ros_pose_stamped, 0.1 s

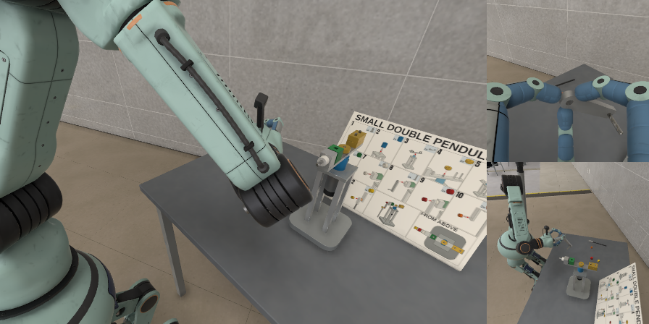R 398 -156 301, 66 74 -14, 61 -63 -47, 19, tips 0 -17 131, 16 8 132, -17 6 132. Base. Camera 38 -462 529, 61 56 -56, 69 -72 4
pose: {position: {x: 0.3982, y: -0.1558, z: 0.3012}, orientation: {x: -0.744, y: -0.130, z: -0.513, w: 0.408}}
gripper: {position: 0.0192}
thumb: {thumb_x: 0.0000, thumb_y: -0.0166, thumb_z: 0.1307}
index: {index_x: 0.0163, index_y: 0.0078, index_z: 0.1315}
middle: {middle_x: -0.0170, middle_y: 0.0062, middle_z: 0.1317}
base: {forward: 0.0000, left: 0.0000, turn_left: 0.000}

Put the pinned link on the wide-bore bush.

pose: {position: {x: 0.3649, y: -0.1889, z: 0.2922}, orientation: {x: -0.727, y: 0.056, z: -0.521, w: 0.443}}
gripper: {position: 0.0041}
thumb: {thumb_x: 0.0000, thumb_y: -0.0161, thumb_z: 0.1307}
index: {index_x: 0.0073, index_y: 0.0054, index_z: 0.1257}
middle: {middle_x: -0.0060, middle_y: 0.0063, middle_z: 0.1257}
base: {forward: 0.0002, left: -0.0002, turn_left: 0.000}
